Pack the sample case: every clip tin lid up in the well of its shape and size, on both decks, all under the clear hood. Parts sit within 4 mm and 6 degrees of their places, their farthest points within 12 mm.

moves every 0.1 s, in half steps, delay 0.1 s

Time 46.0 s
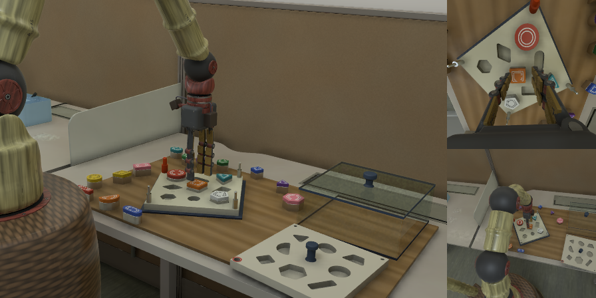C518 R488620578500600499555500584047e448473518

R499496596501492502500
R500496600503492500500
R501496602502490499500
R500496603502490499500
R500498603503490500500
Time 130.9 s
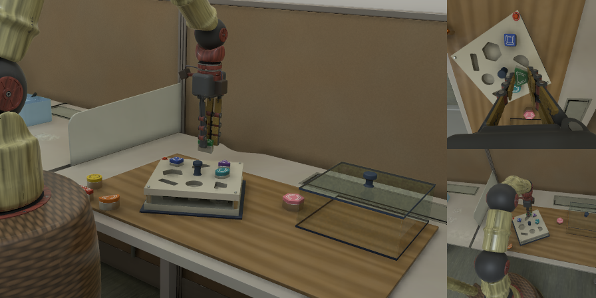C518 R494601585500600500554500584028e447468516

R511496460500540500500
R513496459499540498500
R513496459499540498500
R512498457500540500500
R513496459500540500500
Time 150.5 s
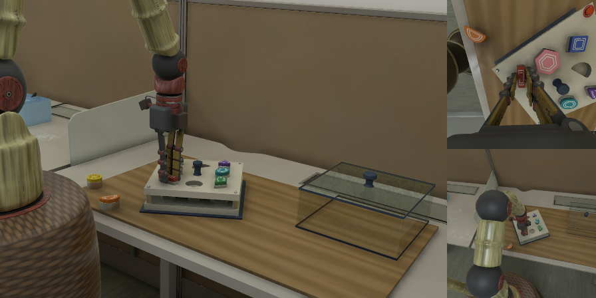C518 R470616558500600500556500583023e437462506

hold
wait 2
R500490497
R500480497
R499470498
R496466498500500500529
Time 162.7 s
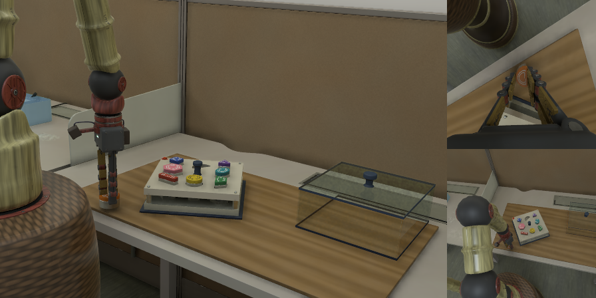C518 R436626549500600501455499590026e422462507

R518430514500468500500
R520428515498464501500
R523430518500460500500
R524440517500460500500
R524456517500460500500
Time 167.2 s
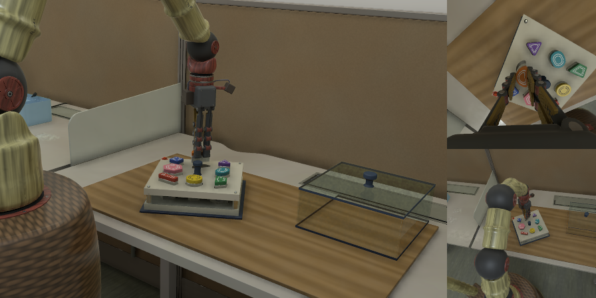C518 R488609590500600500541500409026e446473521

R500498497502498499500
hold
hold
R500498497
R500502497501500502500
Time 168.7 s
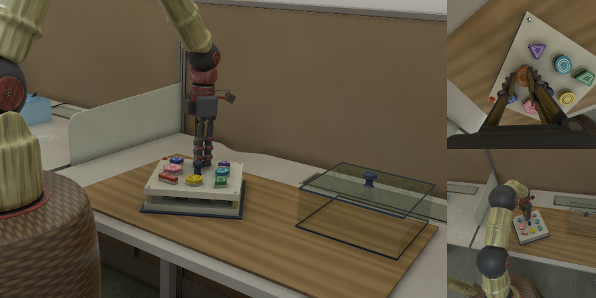C518 R489616590499600500544500410027e448476523

hold
hold
hold
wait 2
R500486497
R500474497
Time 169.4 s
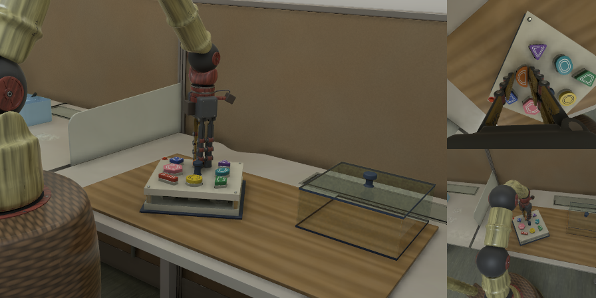C518 R489616590499600500544501410035e448476523

R500456497
R504444495500500500511
R521432488500502500500
R538432478500506500500
R563440465500510500500
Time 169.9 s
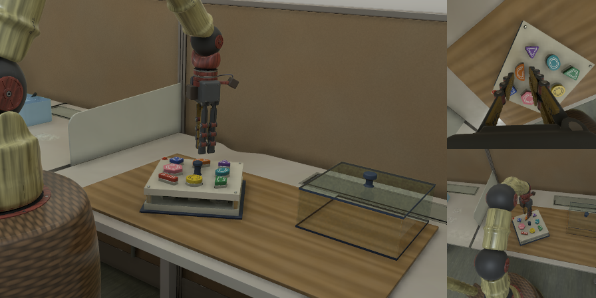C518 R491604589500600500543501410037e446471519

R582452457500512500500
R591470452500512500500
R593484451500512500500
R593496448497514500500
R595498450499514498500
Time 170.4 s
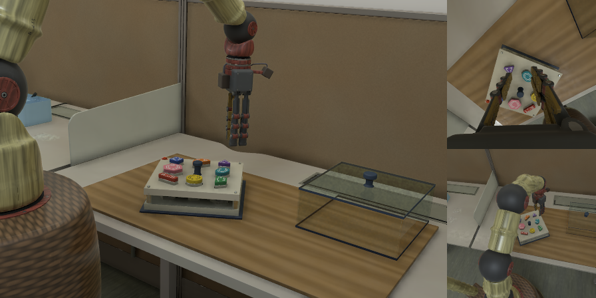C518 R513595578499600501533501406046e454468512

R595496450499514498500
R595494450499512498500
R595496450499512498500
R593498451502514499500
R593498451502514499500
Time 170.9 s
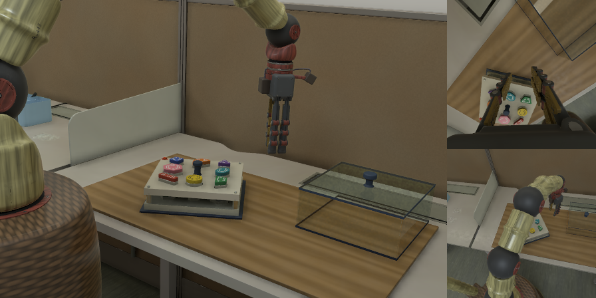C518 R538595566499600500522500402046e467474508

R595496450500514497500
R593498448499514498500
R595496450499514498500
R595498450499512498500
R595496450500512497500
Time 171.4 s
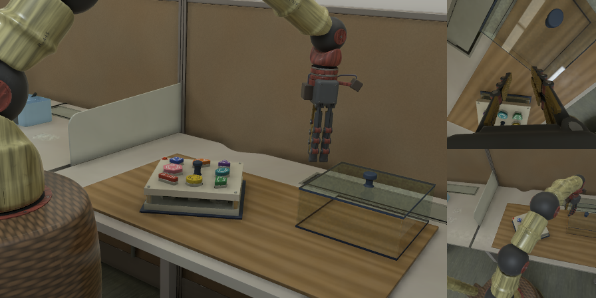C518 R563595554499600500509500400046e480482503

R592498450500514497500
R590496451500514497500
R582498457499512498500
R571496462500510500500
R546498475
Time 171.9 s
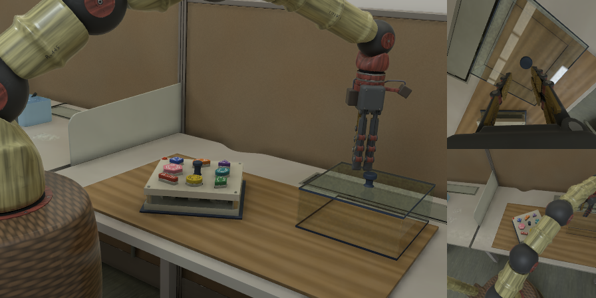C518 R587595542499600500498500400046e494495498

R522496487500504497500
hold
R497494500
hold
hold
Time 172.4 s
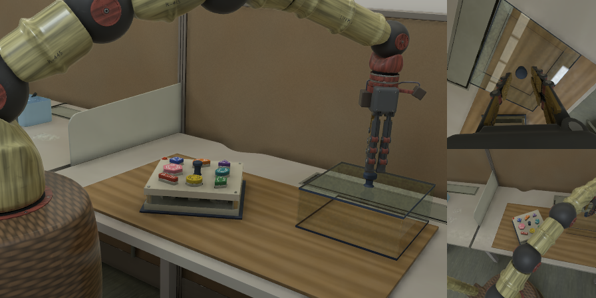C518 R592595539500600500495500400046e498500497

hold
hold
R494496499
R493496500
hold
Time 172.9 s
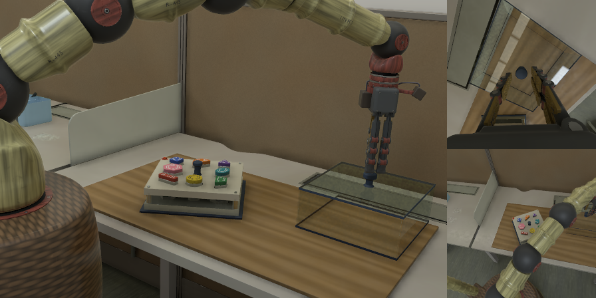C518 R591595540500600500496500400046e498500497

hold
R497496500
hold
R497500500
R497510500500498500500
R496518498
R496524498
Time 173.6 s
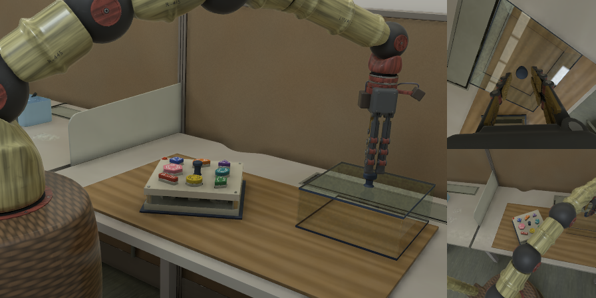C518 R591596540500600500496500400046e498500497

R497520500
R497514500
R497508500500500500476
R496504498
hold
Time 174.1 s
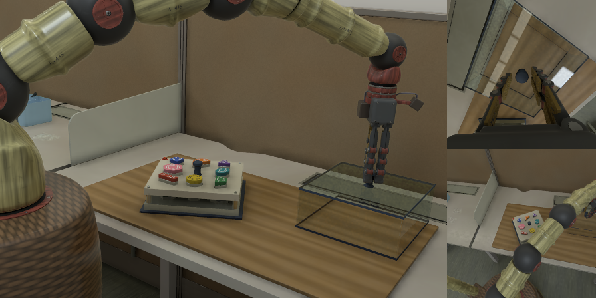C518 R591602540500600500496500400046e499503498

hold
hold
hold
hold
hold
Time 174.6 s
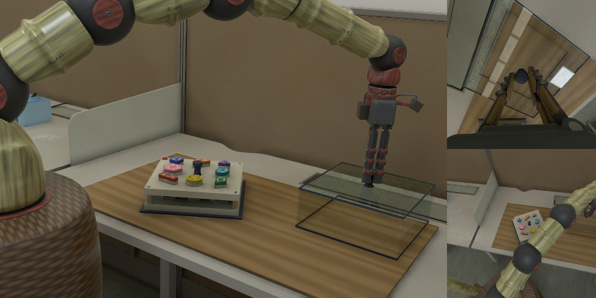C518 R591602540500600500496500400031e499503498

hold
R496488501
R494476502
R485456503499498498500
R475436506500496497500
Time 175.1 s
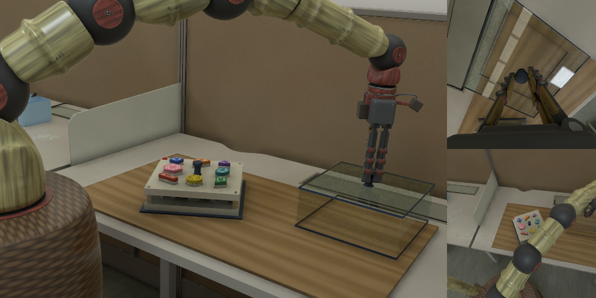C518 R591602540500600500496500400030e498502498

R455420512502494499500
R438414520501492502500
R429416524498490501500
R424424524498488501500
R424436524498488501500
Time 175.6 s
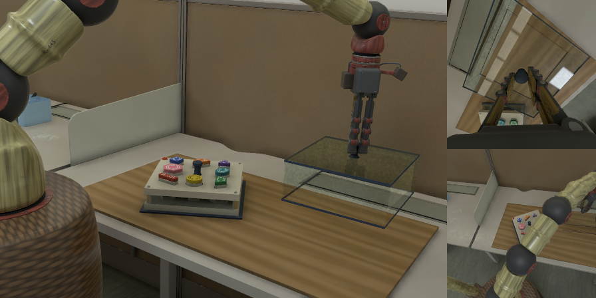C518 R579584543501600500502500400030e488485497

R426448523501488502500
R426468523501488502500
R425482522500490503500
R425490522500490503500
R426492523501488502500
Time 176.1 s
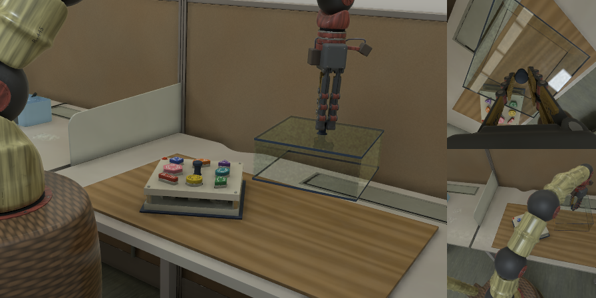C518 R558574550500600500513500401030e472469497

R426494523500488500500
R425494522500488500500
R425494522500490503500
R427494522500490503500
R427494522500490503500
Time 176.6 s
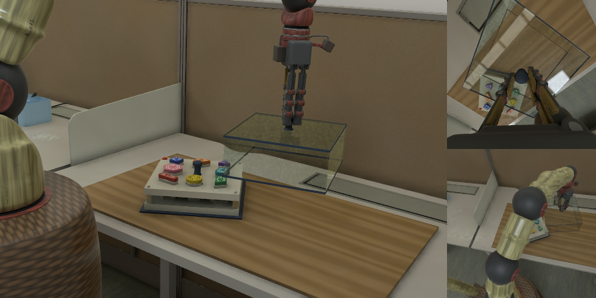C518 R541574556500600500523500403030e463463498

R426494520501488502500
R426492520501488502500
R425494519501488502500
R426494520500490500500
R427494522500490500500
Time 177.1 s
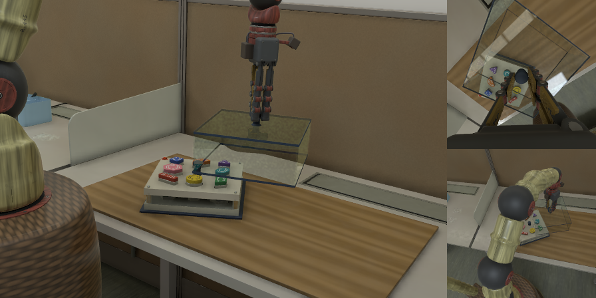C518 R522574562499600500533500405030e453458498

R427492522501488502500
R426496520500488503500
R428496519501490502500
R428500519501490502500
R429508521501488502500
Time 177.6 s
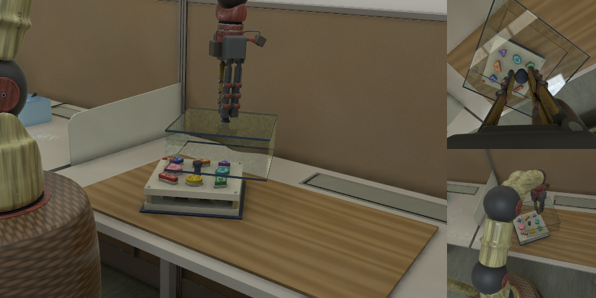C518 R501574569499600500542500409030e441454498

R435520519500490503500
R450532513498492501500
R467534506
R484528502503498500500
R494516499
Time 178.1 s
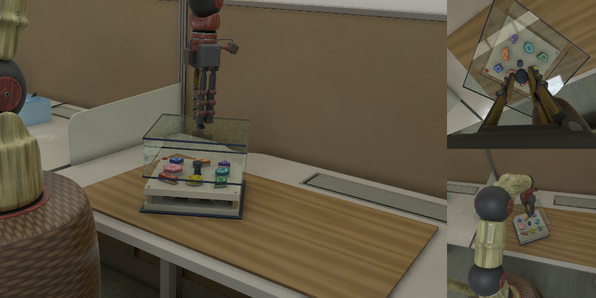C518 R488581573499600499549500413030e438455501

R499504496
hold
hold
R499494498
hold
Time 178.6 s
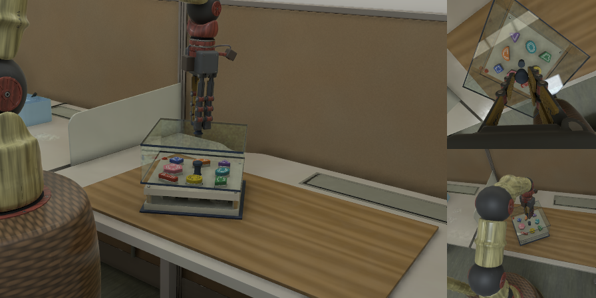C518 R488584573498600500549501413030e439455502

R502496496
hold
hold
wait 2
R499498498499500498500
R497502500
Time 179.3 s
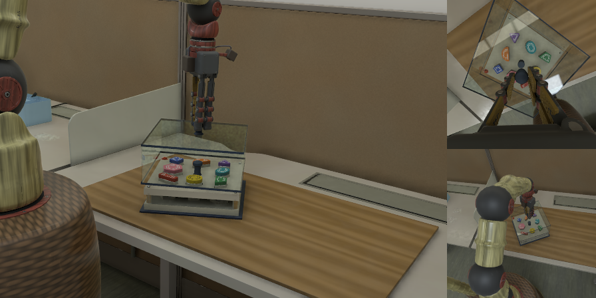C518 R488585573498600500549501413030e439456502

R497506500500498497500
R499506498
R500504497500500500500
R500504497
R500504497
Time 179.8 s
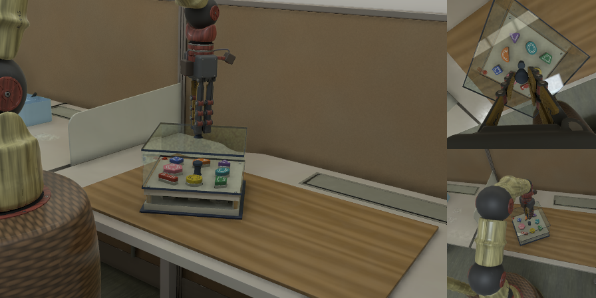C518 R488587573500600500549500413030e439457503

R498506497
R498506497
R498506497
R500506497
R500504497
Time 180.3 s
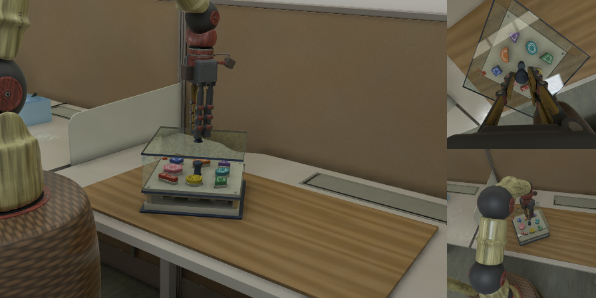C518 R488590573500600500549500413030e440458504

R500504497
R499504496
R499506496
R498506497
R499506498
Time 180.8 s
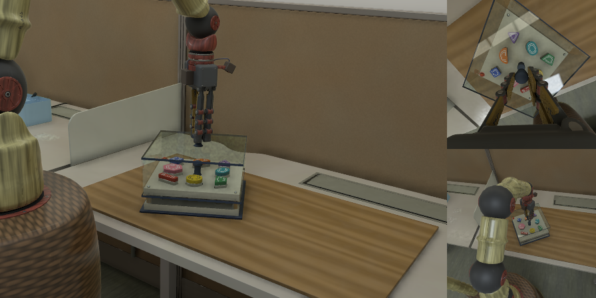C518 R488593573500600500549500413030e441459505

R499504498
R500504497
R500504497
R499506496
R498506497
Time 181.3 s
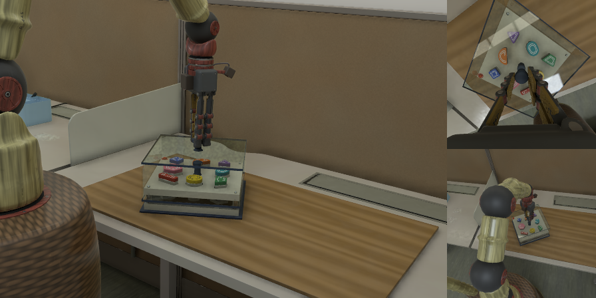C518 R488596573500600500549500413030e441460507

R498506497
R500504497
R500504497
R500504497
R499506498
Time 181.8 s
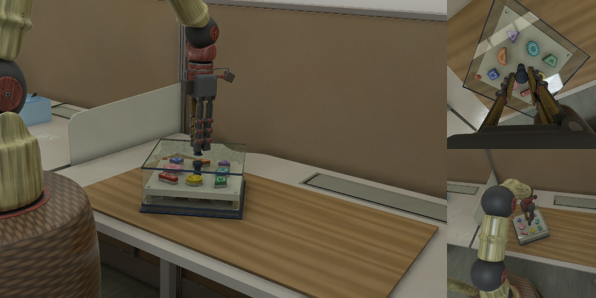C518 R488599573500600500549500413030e442461508

R499506498500500500513
R498504497
hold
R500496497
hold
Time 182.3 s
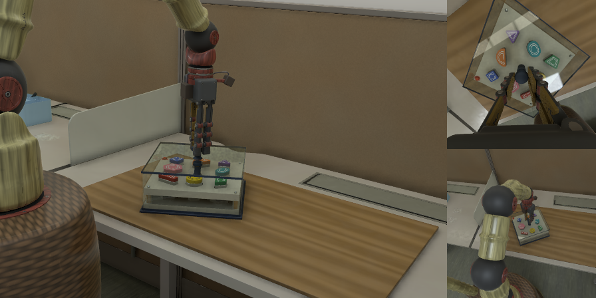C518 R488601573500600500549500413032e443462509

hold
hold
hold
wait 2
R498488497500500500540
R498478497500500500540
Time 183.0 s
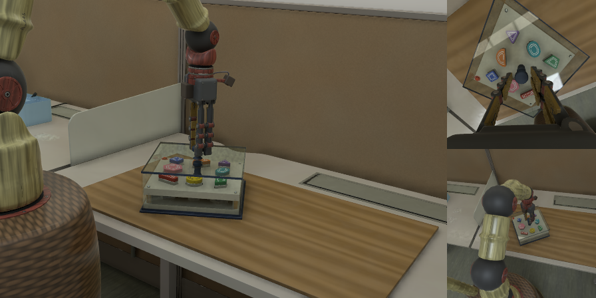C518 R488601573499600499549500413044e443462509

R500462497502500499540
R500450497502500499540
R500436497500500500540
R498428497500500500540
R499424498500500500540
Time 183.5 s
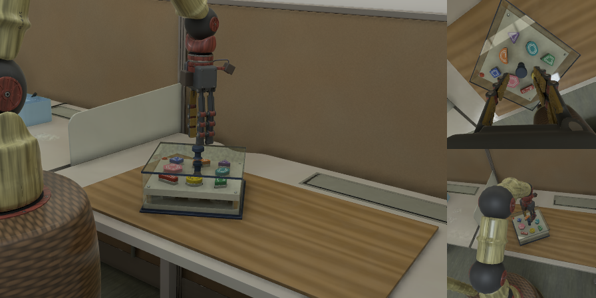C518 R488592573500600500549500413062e440458505

R499426498500500500540
R502432499500500500540
R500444497498500501540
R500458497498500501535
R499472498
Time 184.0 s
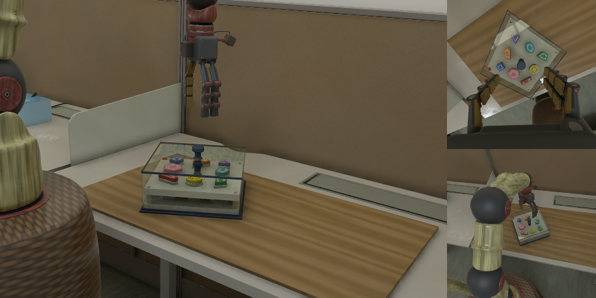C518 R488575573500600500549500413106e436452499

R498486497
hold
hold
hold
hold
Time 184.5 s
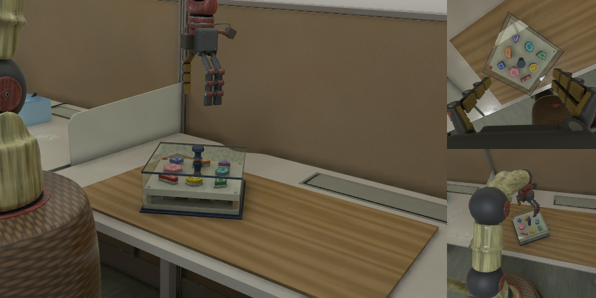C518 R487571573500600499549500413132e435451498

hold
hold
hold
hold
hold
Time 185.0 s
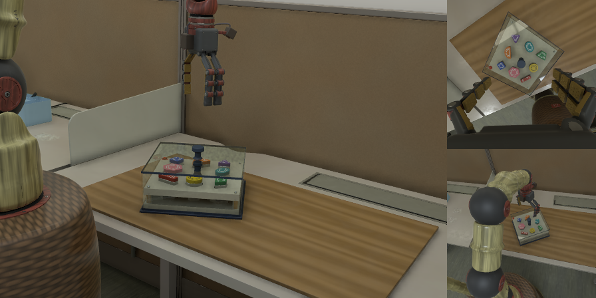C518 R487571573500600499549500413132e435451498

hold
hold
hold
hold
hold
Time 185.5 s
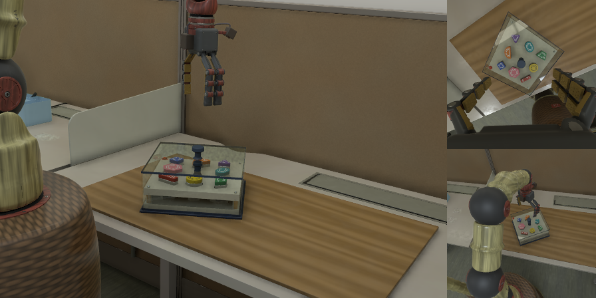C518 R487571573500600499549500413132e435451498

done
